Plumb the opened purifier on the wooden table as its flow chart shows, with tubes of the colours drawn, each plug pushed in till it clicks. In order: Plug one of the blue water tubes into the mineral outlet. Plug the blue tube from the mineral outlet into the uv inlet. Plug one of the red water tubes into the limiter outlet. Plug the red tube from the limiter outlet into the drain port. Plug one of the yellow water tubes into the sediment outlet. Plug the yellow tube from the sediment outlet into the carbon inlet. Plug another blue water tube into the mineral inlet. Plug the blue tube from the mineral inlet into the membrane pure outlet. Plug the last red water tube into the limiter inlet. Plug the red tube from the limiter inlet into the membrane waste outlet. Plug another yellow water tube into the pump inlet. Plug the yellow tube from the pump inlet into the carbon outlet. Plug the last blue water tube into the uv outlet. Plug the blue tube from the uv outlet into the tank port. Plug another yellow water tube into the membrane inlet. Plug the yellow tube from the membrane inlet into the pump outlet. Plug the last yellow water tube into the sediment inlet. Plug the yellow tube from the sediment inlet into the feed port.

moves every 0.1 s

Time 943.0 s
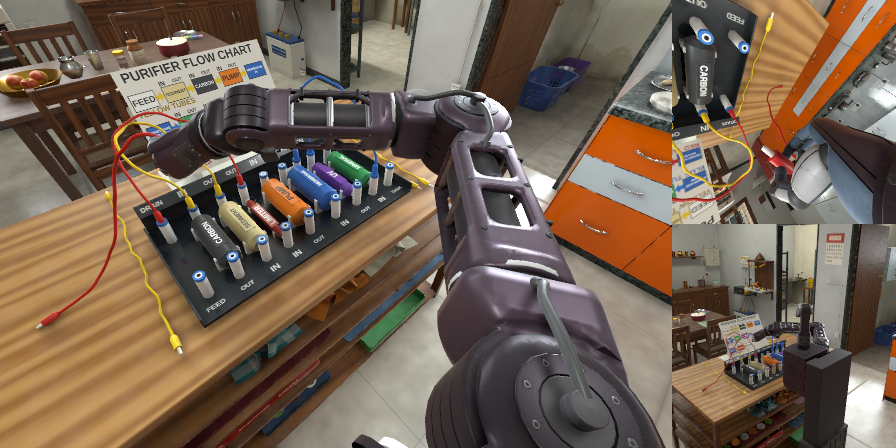C546 R432567359442520579436548441002t514528590i516548592m505538553r492536547l482535542e537548335 E459546

R489500486 B502482501
R489499486 B502482501
R489499486 B502482500
R488499485 B502482500
R489499486 B502483501
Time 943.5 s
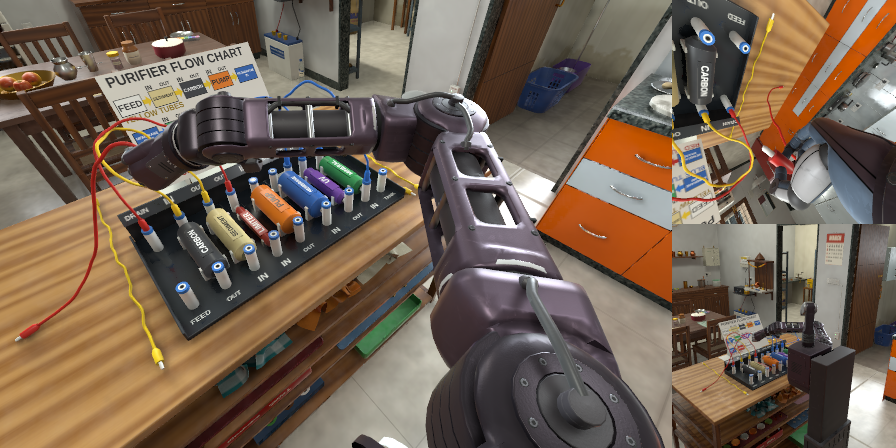C546 R427567352442520579435548441002t514528590i516548592m505538553r492536547l482535542e531549336 E459546

R489499487 B502483501
R488499486500501500500 B502483501
R489500487 B502483500
R490500487 B502484500
R490499487e490498500 B502484501
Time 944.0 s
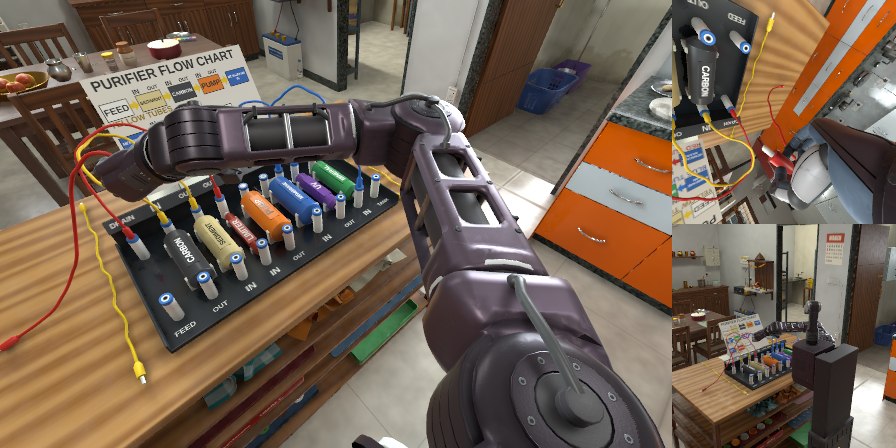C546 R421568346443520580435548441002t514528590i516548592m505538553r492536547l482535542e524550336 E459546

R489499487e490498500 B502484501
R489499487e488498499 B502484501
R490500488 B501485500
R491499488 B501486500
R491498487 B502486501
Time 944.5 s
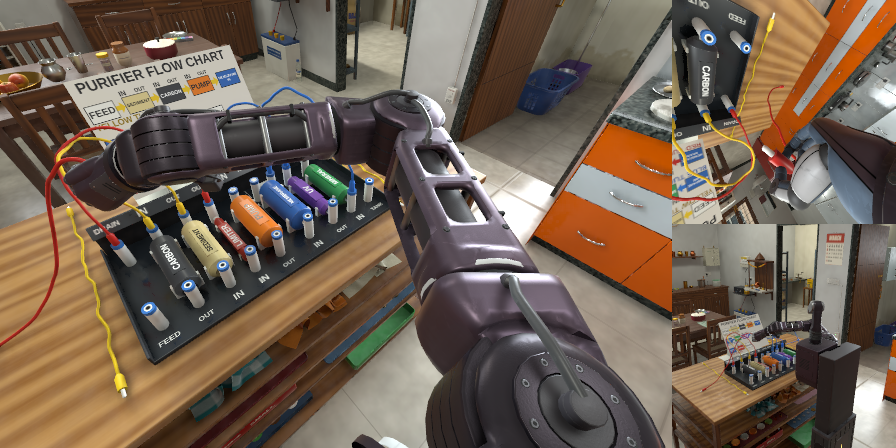C546 R416566340443520580435548441002t514528590i516548592m505538553r492536547l482535542e518548335 E459546

R491499488 B502486501
R491500490 B501486501
R492500490 B501487500
R492499488 B502487500
R492499489 B502488500
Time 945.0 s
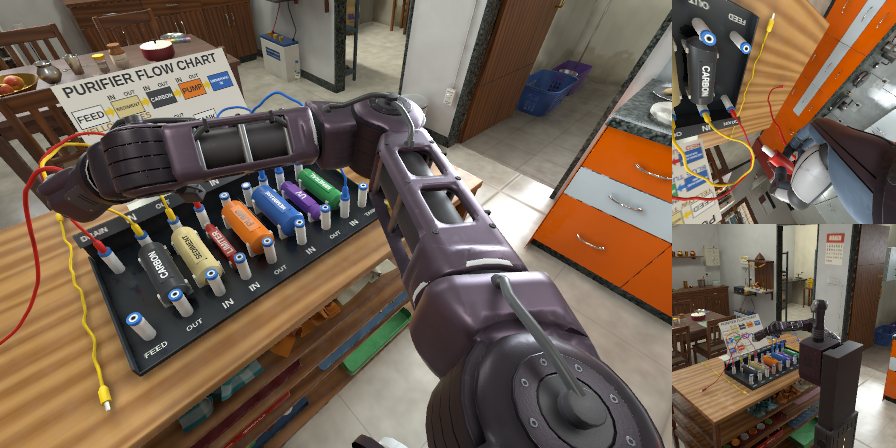C546 R411566335443520580435548441002t514528590i516548592m505538553r492536547l482535542e512548335 E459546

R492499491 B501489501
R493499491 B501489501
R494499490 B501489500
R494500491 B501490500
R494500493 B501491500
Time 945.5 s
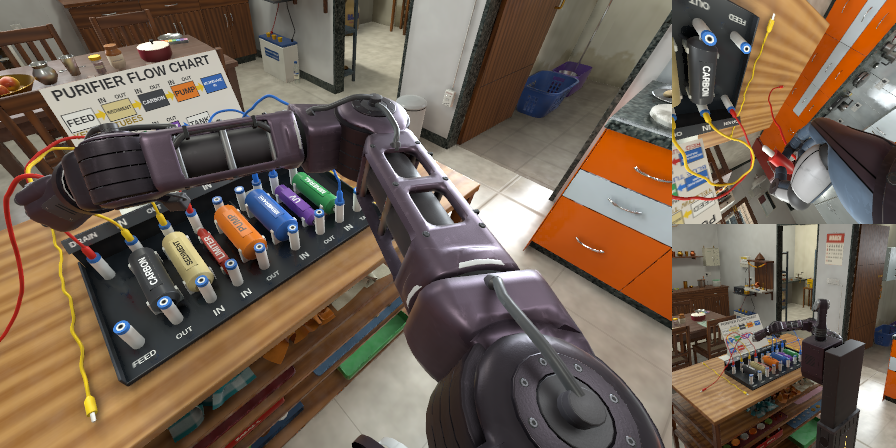C546 R408566331443520580435548441002t514528590i516548592m505538553r492536547l482535542e508548334 E459546

R493499492 B501491501
R494499492t504520488 B501492501
R496499493 B501493500
R496499493500501501500 B501493500
R495500494 B501493500
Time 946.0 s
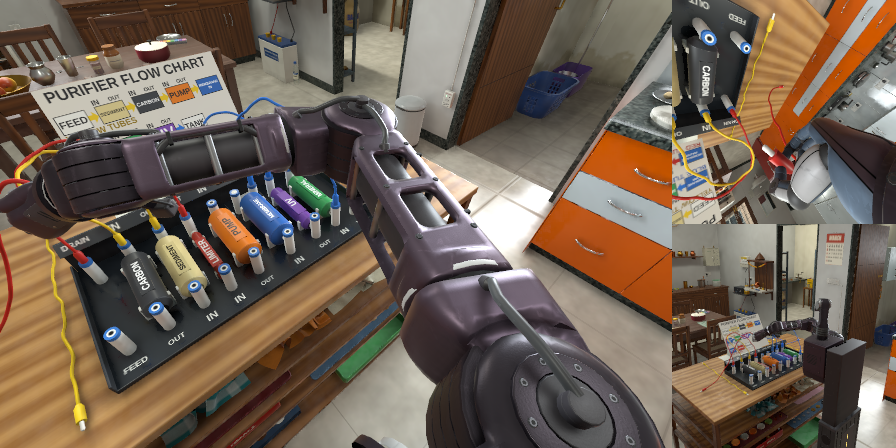C546 R405566328443520580434548442002t515528590i516548592m505538553r492536547l482535542e504548333 E459546

R496500495 B501494500
R497500495 B500495500
R497499495 B500496500
R498499495 B500496500
R498499496 B501497500
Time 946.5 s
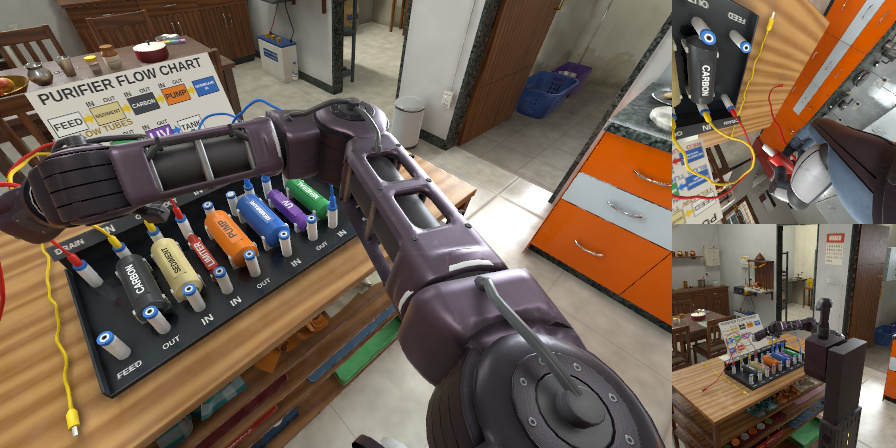C546 R404566327444520580434548442002t515528590i516548592m505538553r492536547l482535542e502549332 E459546

R498500497 B501498500
B500498500
R499499497
hold
hold
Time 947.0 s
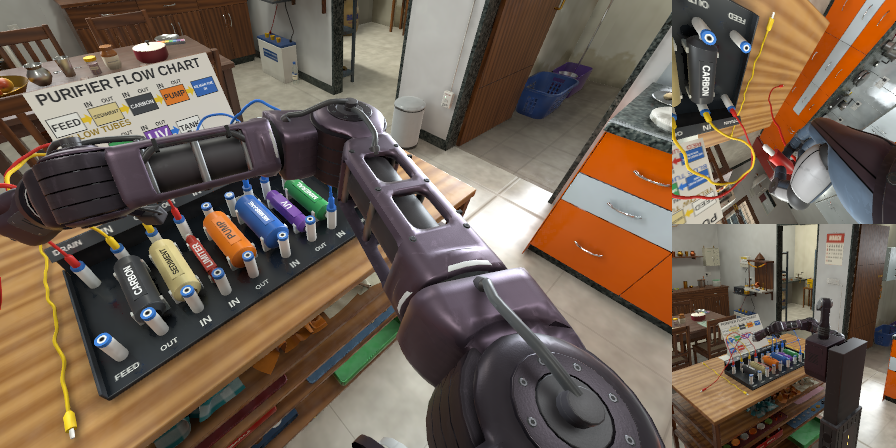C546 R403566326444520580434548442002t515528590i516548592m505538553r492536547l482535542e501549332 E459546

hold
R499500499
hold
hold
hold
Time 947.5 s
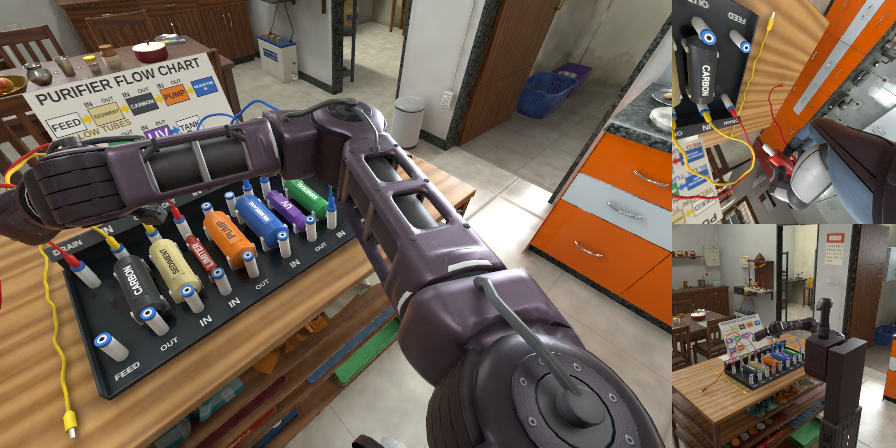C546 R403566326444520580434548442002t515528590i516548592m505538553r492536547l482535542e501549332 E459546

hold
hold
hold
hold
hold
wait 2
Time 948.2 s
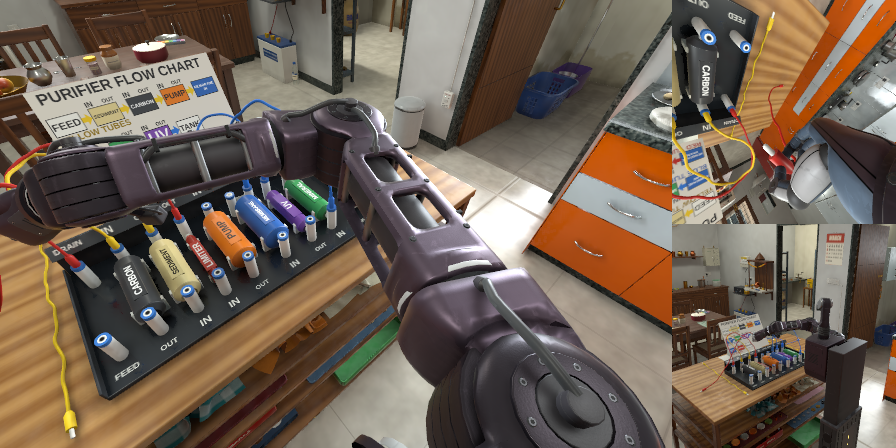C546 R403566326444520580434548442002t515528590i516548592m505538553r492536547l482535542e502549332 E459546

hold
hold
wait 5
R503503500
R507508502
R515516506499500501500
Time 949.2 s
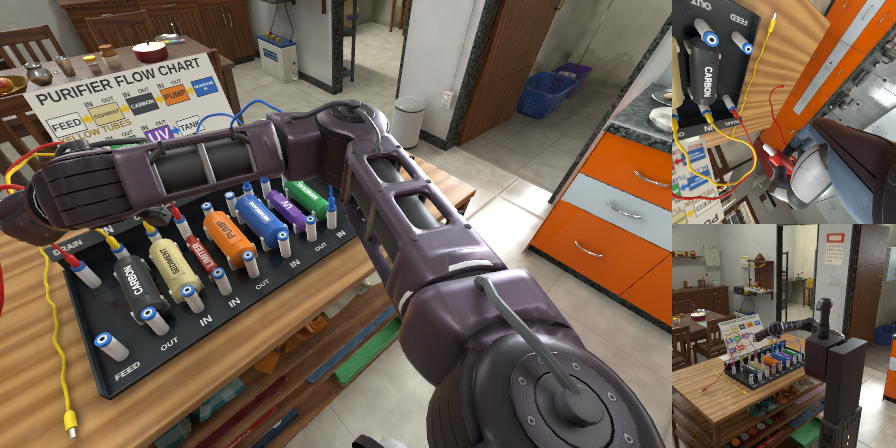C546 R405568327444520580434548442002t515528590i516548592m505538553r492536547l482535542e503550333 E459546

R522522510498501501500
R527529514495502503500
R530533515492503505500
R531535515488504507500
R530536515486505508500
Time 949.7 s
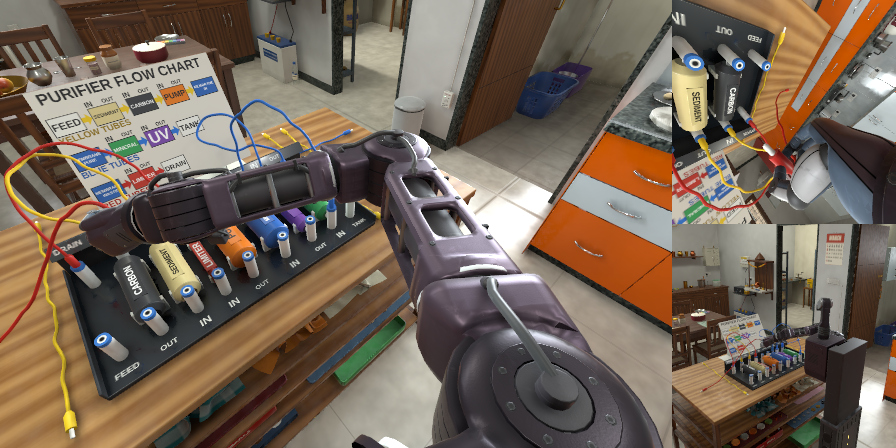C546 R418583334445526580429535440002t515528590i516548592m505538553r492536547l482535542e520562335 E459546

R527537515485505508500
R525538515484505508500
R522540516485504508500
R518541515486504508500
R513541512489503506500
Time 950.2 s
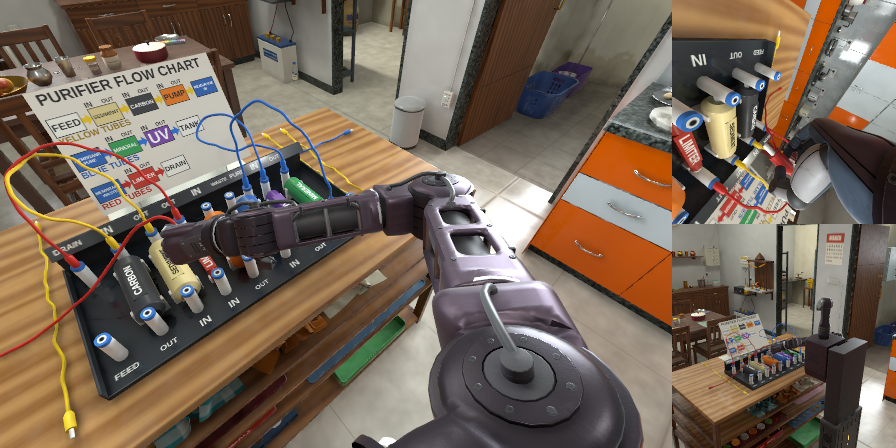C546 R431605343447540575421507440002t515528590i516548592m505538553r492536547l482535542e537576331 E459546

R508538510492502504500
R505531508495501502500
R503523505498501501500
R502515503
R500508501
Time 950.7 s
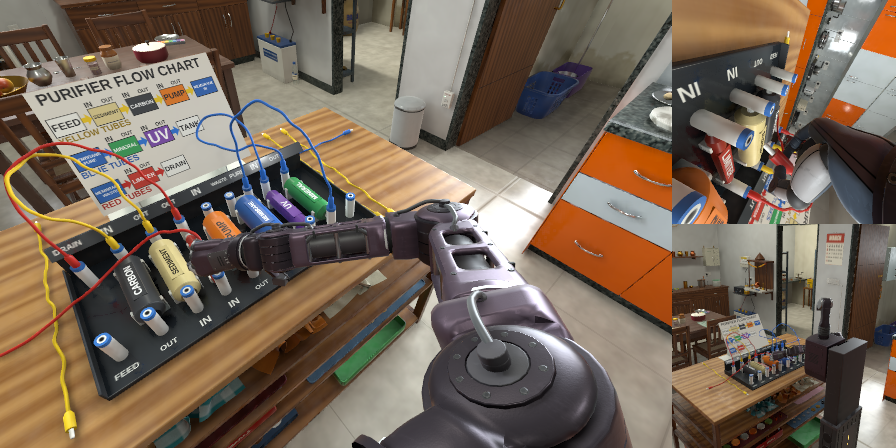C546 R434620347447544573419499441002t516528590i516548592m505538553r492536547l482535542e540585327 E459546

hold
R499500499
R500500499
hold
hold
R499500498502500503500
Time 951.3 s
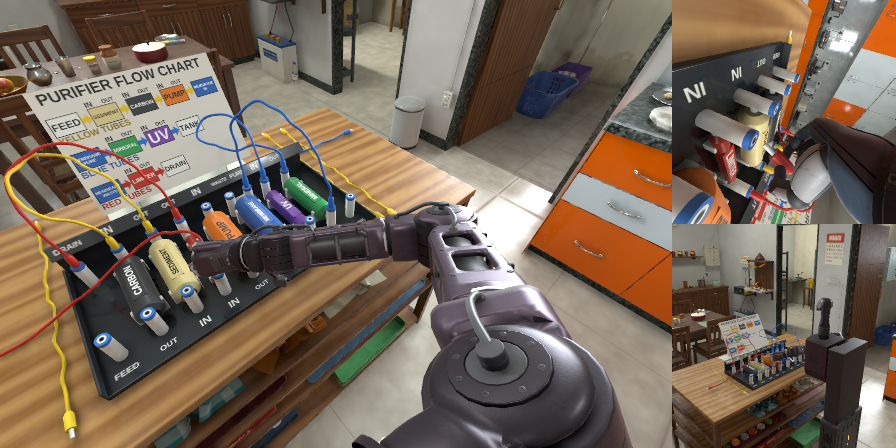C546 R434620347447543573419499441002t516528590i516548592m505538553r492536547l482535542e540585327 E459546

R500501498505500505500
R500502497507500507500
R500501497509500508500
R500502497508500507500
R501502498507501506500
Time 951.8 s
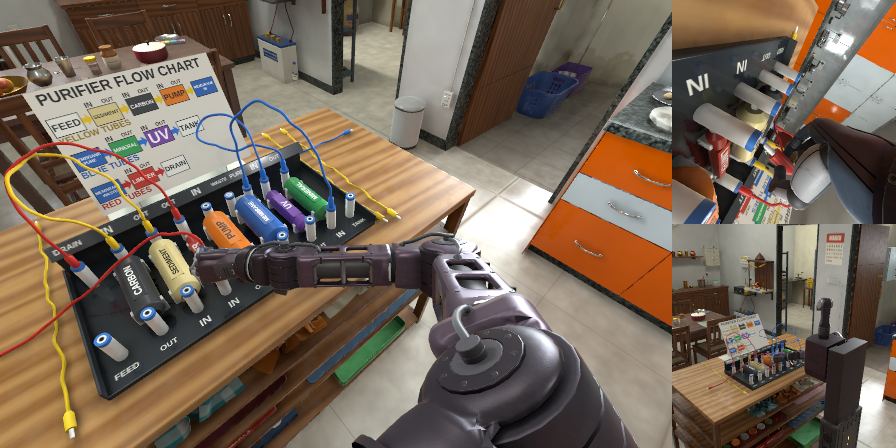C546 R434621347443527577419497441002t516528590i516548592m505538553r492536547l482535542e542596320 E459546

hold
hold
hold
hold
R500501497502500498500
R501502496503500496500
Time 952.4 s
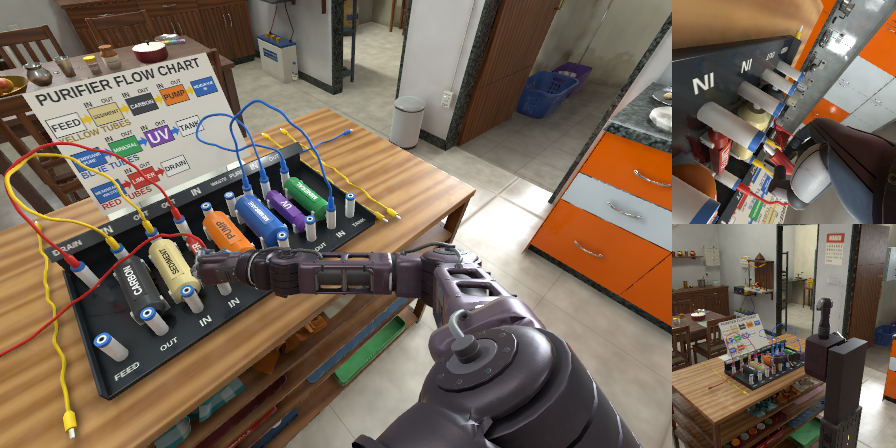C546 R434622346443524579419499442002t516528590i516548592m505538553r492536547l482535542e542599317 E459546

R501503497503500497500
R500503499
R499503500
R499502500
R498501500
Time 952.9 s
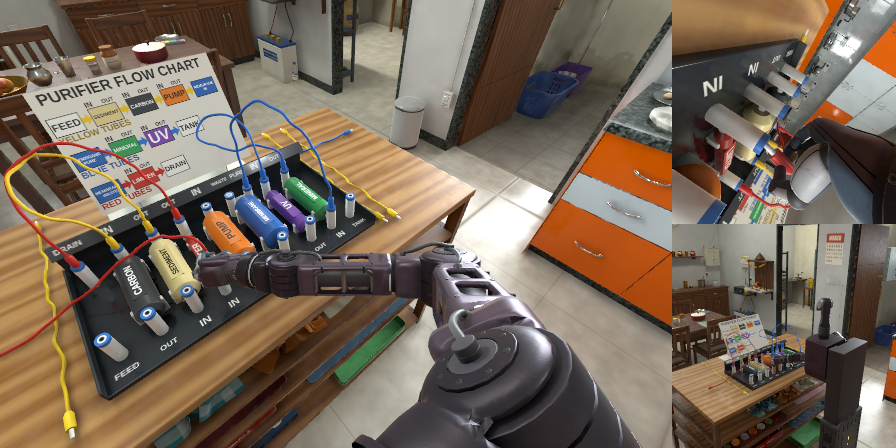C546 R434623346443524579419501442002t516528590i516548592m505538553r492536547l482535542e542599318 E459546

R498501500
R499502500
R500502498
R501501496499500499500
R502501495
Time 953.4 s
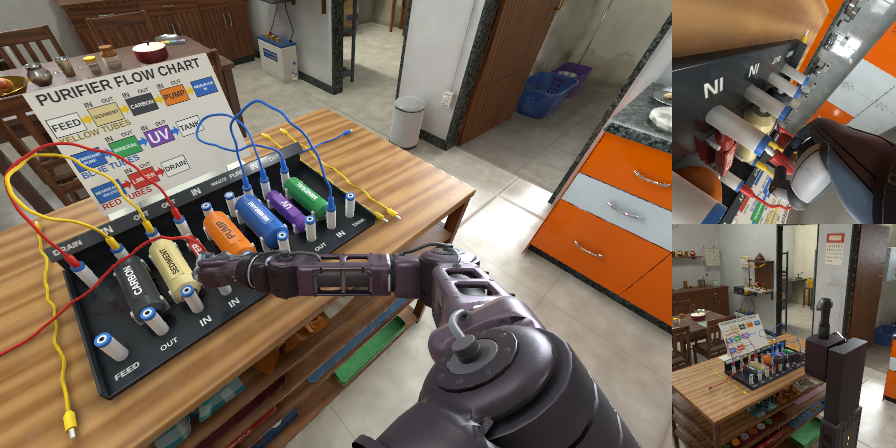C546 R434623346444525579419502441002t515528590i516548592m505538553r492536547l482535542e542599318 E459546

R503501495499500499500
R503502495498500499500
R503502495
R503502496499500499500
hold
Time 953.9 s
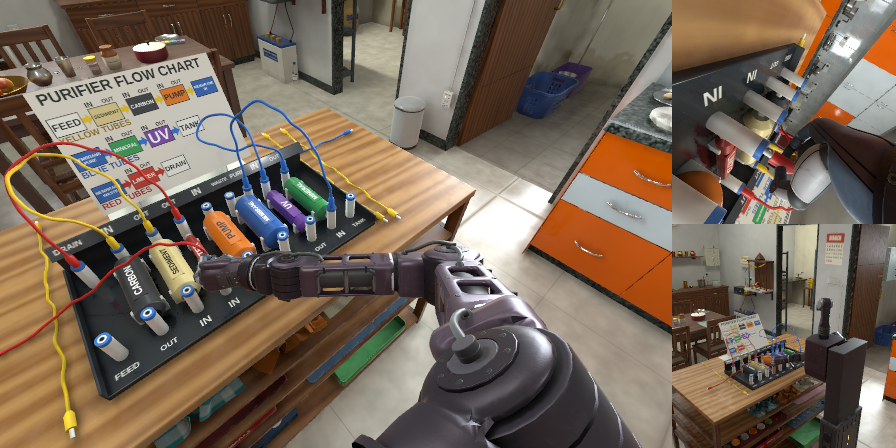C546 R435624345444527578419501441002t515528590i515548592m505538553r492536547l482535542e543598318 E459546

hold
hold
R502503497
R502505497
R502507498
R502507499
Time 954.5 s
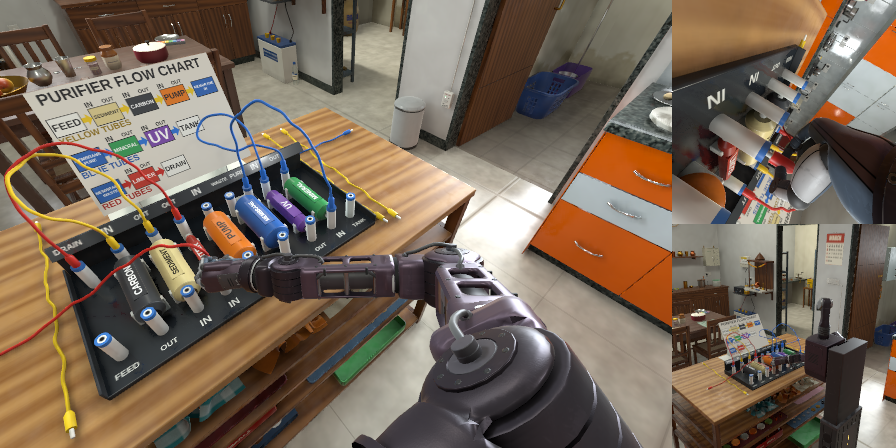C546 R435625344444526578419501441002t515528590i515548592m505538553r492536547l482535542e544599317 E459546

R502509499
R502510500
R502511501
R501511501
R501509501
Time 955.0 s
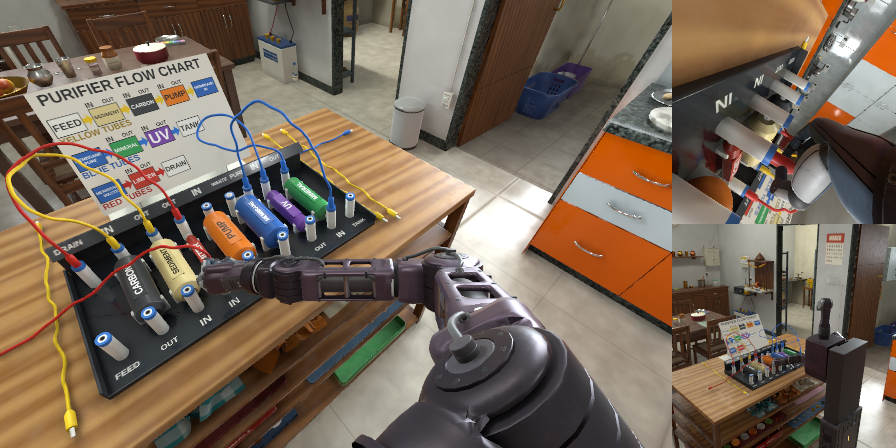C546 R436627345443526578419501441002t514528590i515548592m505538553r492536547l482535542e543601317 E459546

R502509501
R501509500
R501509500
hold
hold
R501505500
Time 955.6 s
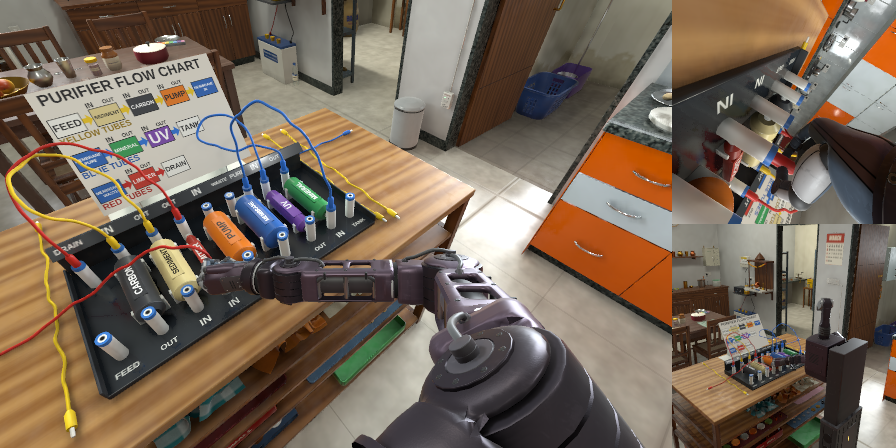C546 R435627345443526578419501441002t513528590i515549592m505538553r492536547l482535542e543601317 E459546

R500501499
R500499499
R500498499t502515491i503485490
Rt500505497i501494497
Rt499499500i500501500
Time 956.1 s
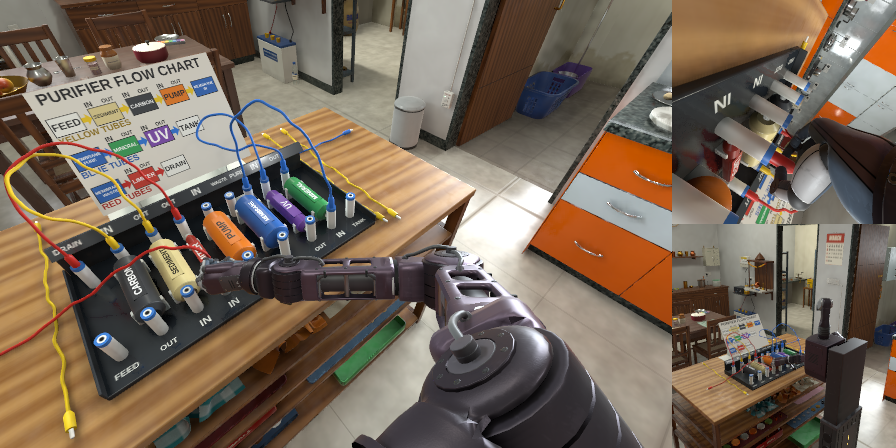C546 R436626344444527578419501441003t514527590i515549592m505538553r492536547l482535542e544600317 E459546

Rt499497500i499503500
Rt499495501i499504500
R499499499t499491500i498510499m500499504r500500503l500499503
Rt500494500i499510499m500500505r500499503
Ri500506499m500500505r500498506l500498505
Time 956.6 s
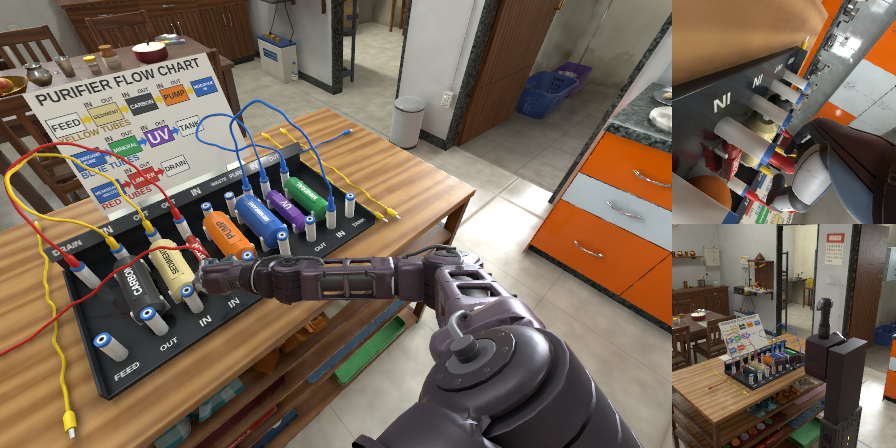C546 R436626344444527578419502441017t513519591i514560591m505537557r492535550l482534545e543600317 E459546

Rt501500500i500501500m500500505r500499504l500499502
Rm500499504r500500503
R500500498r500500502l501500501
R502499496m500500502l500500502
R505496493r500500502
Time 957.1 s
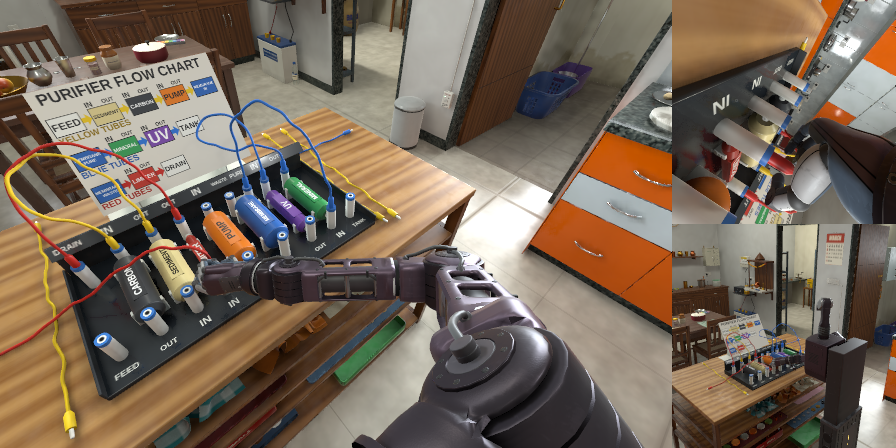C546 R436626343444527578419501441016t514519591i514559592m505536562r492534554l482533548e544600317 E459546

R509493487r500500501l500500501
R512489481l501500501
R512484481498501500500
R509477484495503500500e510486507
R505468490490506500500l500500501
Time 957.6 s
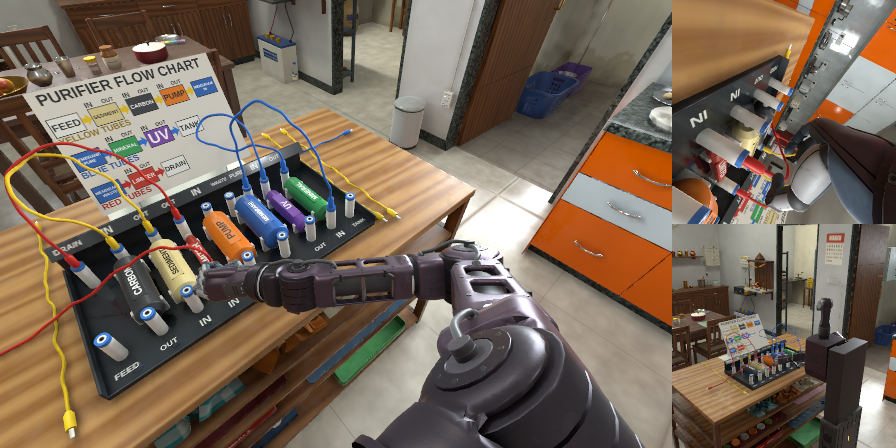C546 R442618336446531578417499444016t514519591i514559592m505537562r492534555l482533549e550597317 E459546

R501461496486508501500
R499459499485508501500
R499460499485508500500
R499470499489506500500
R499480499493504500500
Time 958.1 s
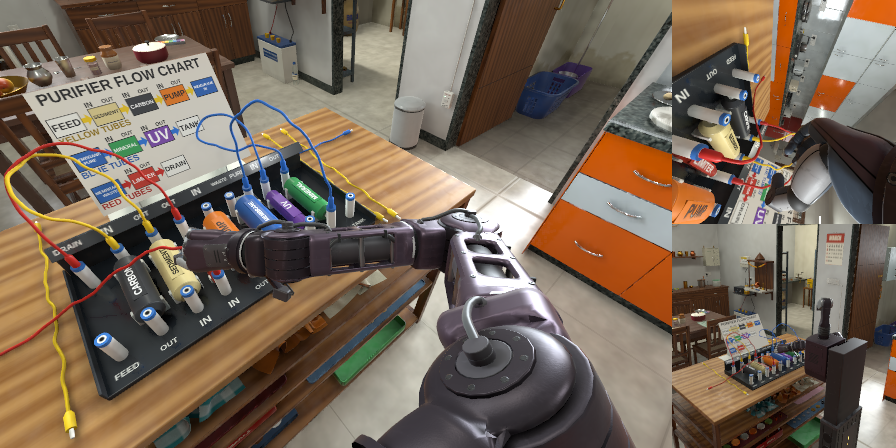C546 R442600335456549575411486457016t514519591i514559592m505537562r492534555l482533550e547587324 E459546

R499490499496502500500
hold
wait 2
E508500
E530500
E564500
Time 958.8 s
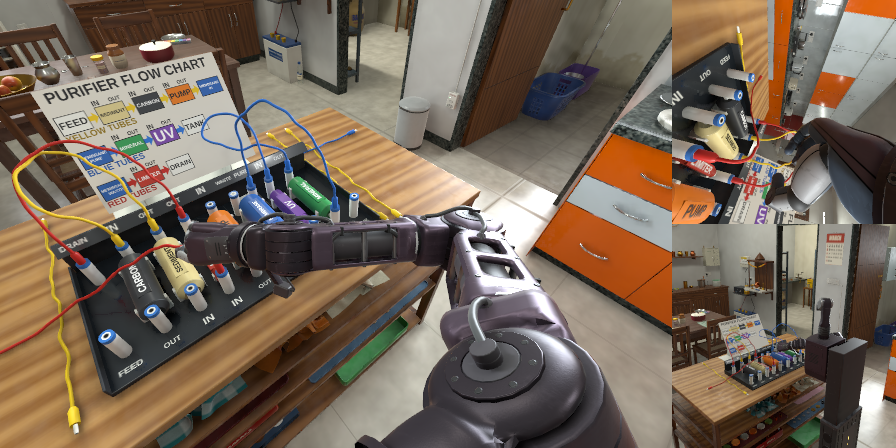C546 R446598337459551576409485461016t514519591i514559592m505537562r492534555l482533550e549586323 E461546

E598500
E622500
E630500
E621500
E596500
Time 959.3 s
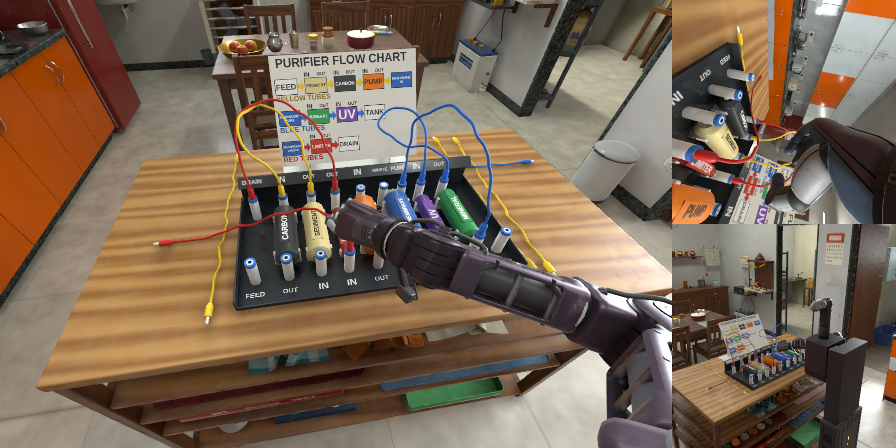C546 R514598348508551586403485518016t514519591i514559592m505537562r492534555l482533550e593586280 E495546

E560500
hold
hold
hold
hold
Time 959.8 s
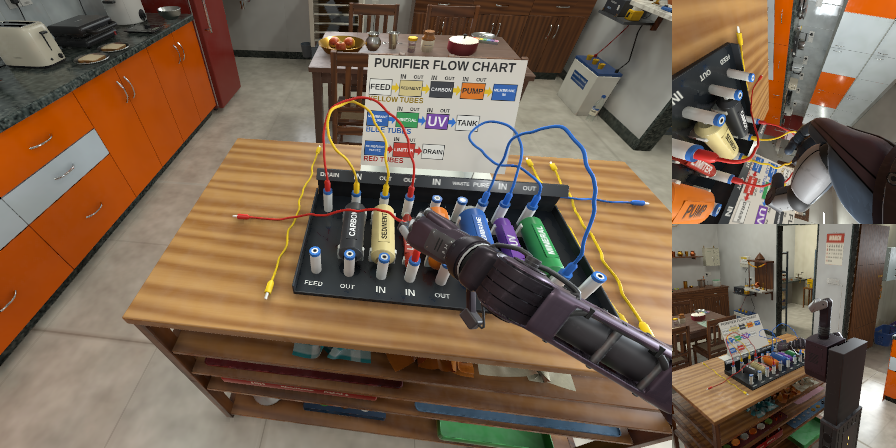C546 R539598343526551582409485538016t514519591i514559592m505537562r492534555l482533550e602586259 E507546

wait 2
B500501501
B502506508
B504517520
R496500501 B507530536
B509541549
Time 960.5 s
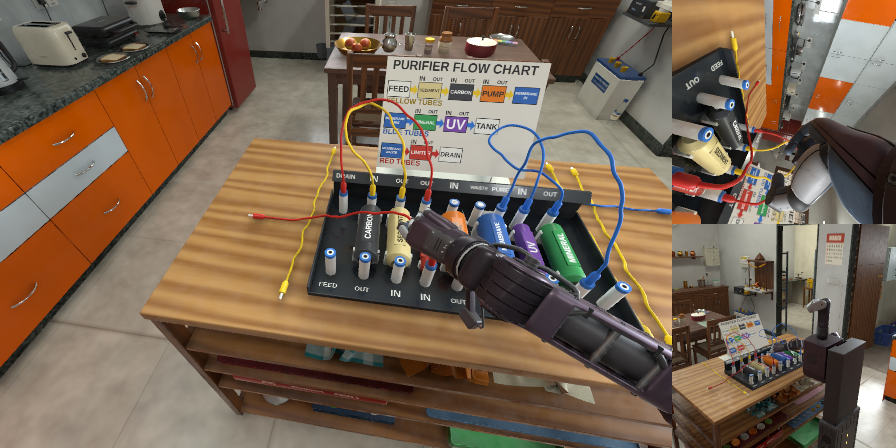C546 R537598343525551582409485538016t514519591i514559592m505537562r492534555l482533550e599586261 E507546

B511550560
B512558569
B512562574
B512563575
B512562574
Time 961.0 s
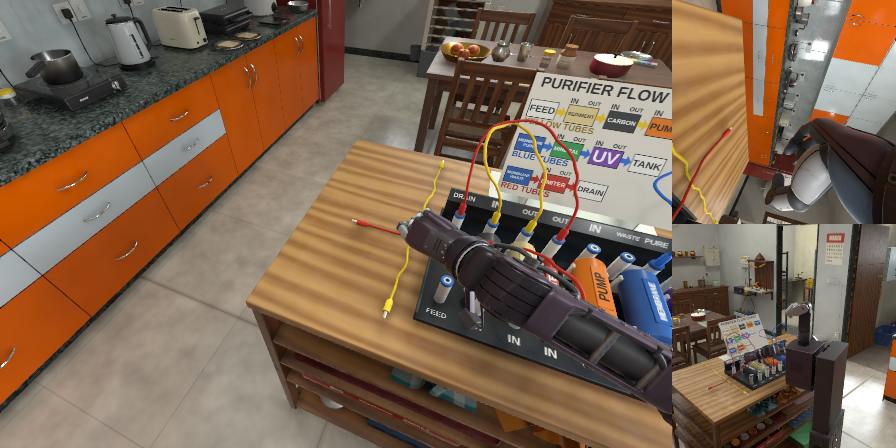C546 R538599343526551582409485538016t514519591i514559592m505537562r492534555l482533550e601586259 E507546

B512558569
B510550560
B509542550
B506530537
B504517522
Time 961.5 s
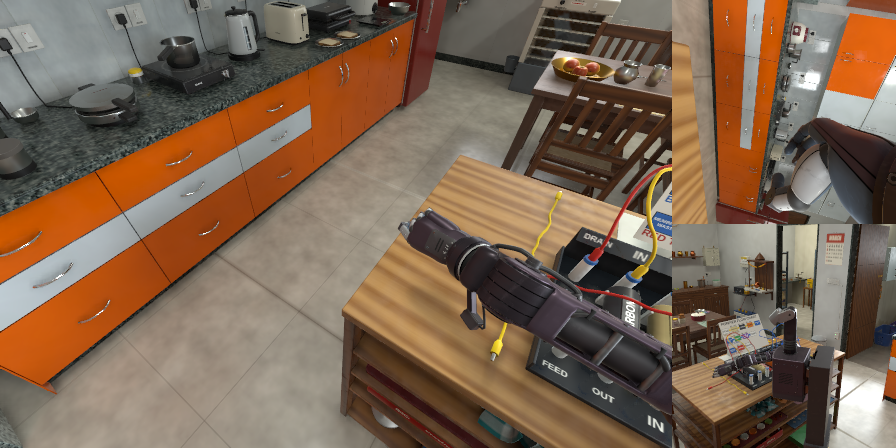C546 R539598342526551582409486538016t514519591i514559592m505537562r492534555l482533550e603586258 E507546

hold
hold
hold
hold
hold
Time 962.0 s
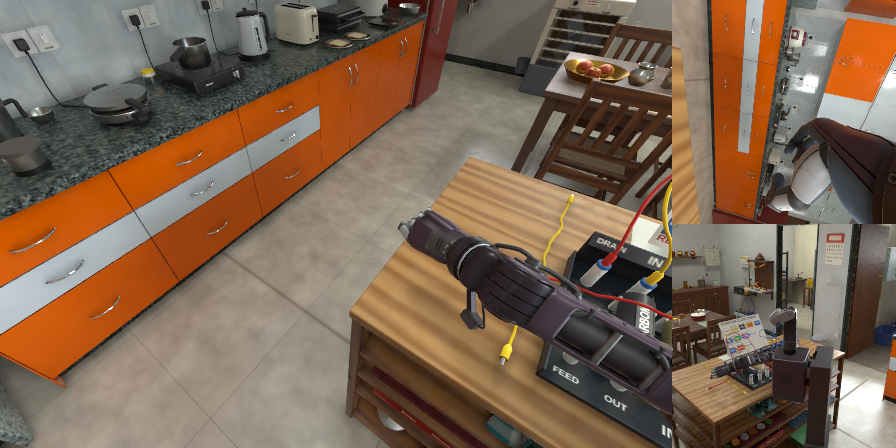C546 R539598343526551582409485538016t514519591i514559592m505537562r492534555l482533550e601586259 E507546

hold
hold
hold
E495500
E474500
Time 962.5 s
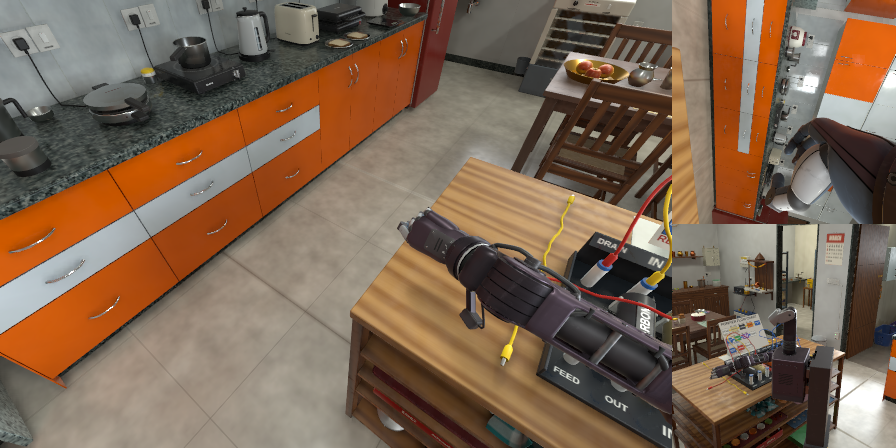C546 R538598343525551582409485538016t514519591i514559592m505537562r492534555l482533550e601586260 E506546

E443500
E408500
E382500
E370500
E376500
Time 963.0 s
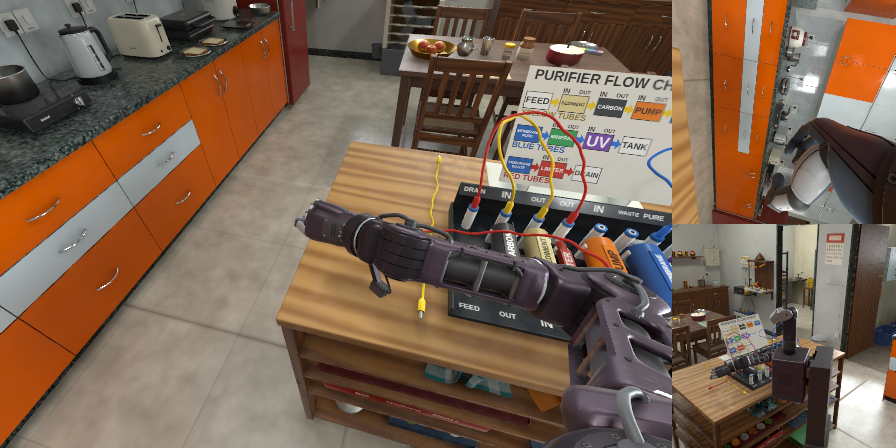C546 R484598348487551585401485493016t514519591i514559592m505537562r492534555l482533550e577586302 E480546

E398500
E434500
hold
hold
hold
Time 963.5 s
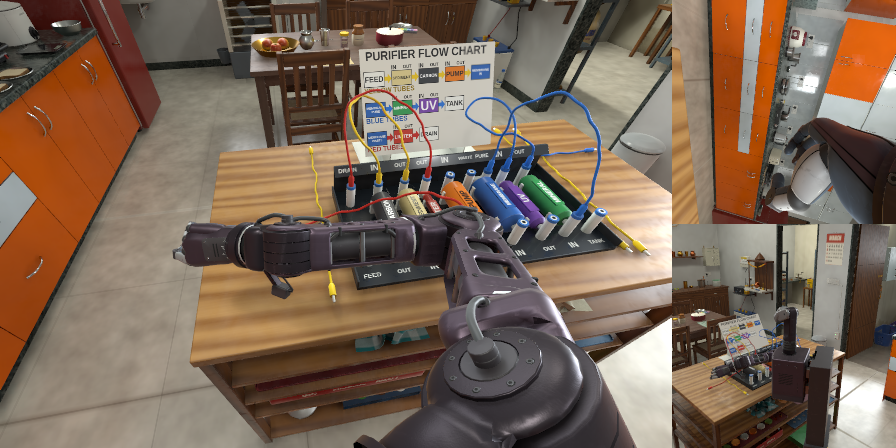C546 R443598335457551575410485459016t514519591i514559592m505537562r492534555l482533550e546586325 E459546

hold
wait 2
R500499501499501500500
R500499503496503500500t500501500i500499500
R500499508493505501500
R501499512490507501500
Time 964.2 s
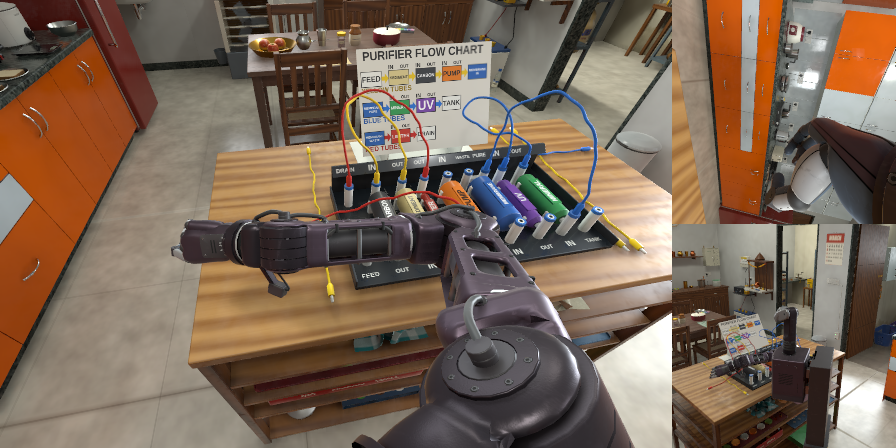C546 R442598337459555573409482463015t514520591i514559592m505537562r492534555l482533550e546586325 E459546

R502498515487509501500
R503498517485511502500
R503498518485512503500
R503499518485512502500
R503498517485512503500
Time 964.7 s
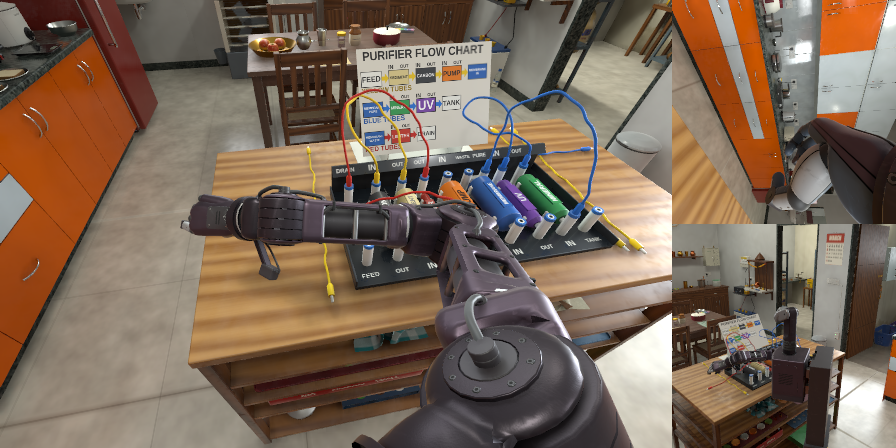C546 R444598346470572563405472487015t514520591i514559592m505537562r492534555l482533550e544585326 E459546

R503498517485512503500
R504499517485513503500
R504498517486513503500
R504499516486513503500
R504498517486513504500
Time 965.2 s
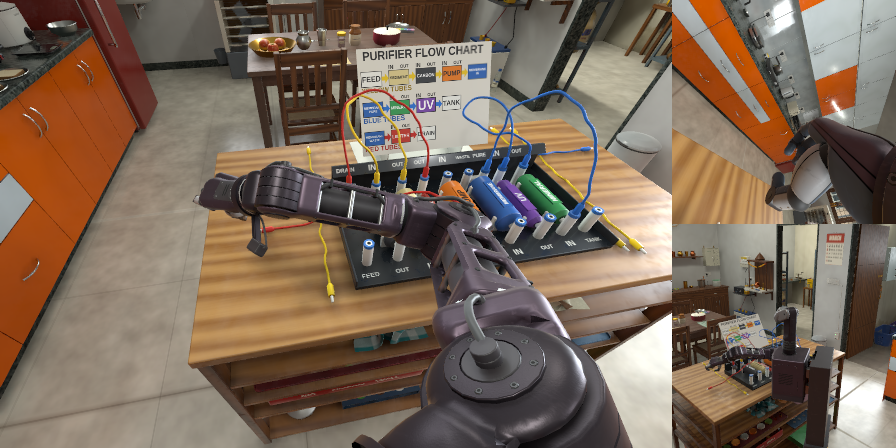C546 R447598355479585548407467517015t514520591i514559592m505537562r492534555l482533550e542584327 E459546

R505499517487513504500
R505499517487513504500
R506499517487514504500
R505498516487514504500
R506498516488514505500
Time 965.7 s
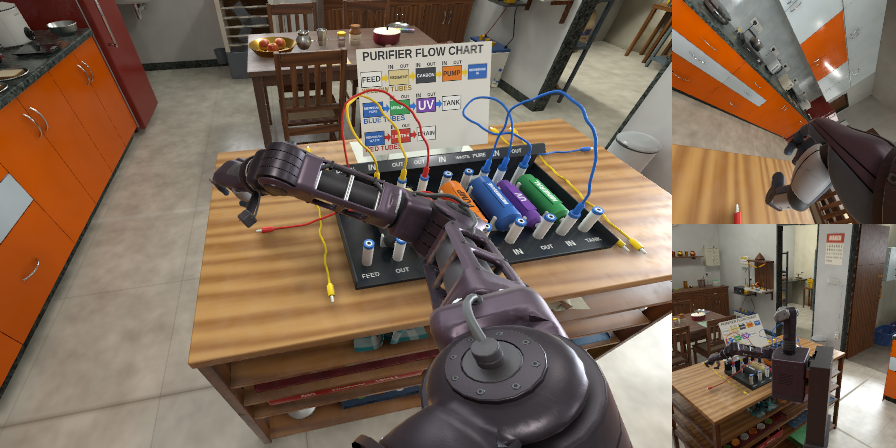C546 R450598364482594530417469547015t514520591i514559592m505537562r492534555l482533550e540584327 E459546

R506499516488514505500
R506500516488515505500
R506499516488515505500
R506499516489515505500
R507500516489515504500
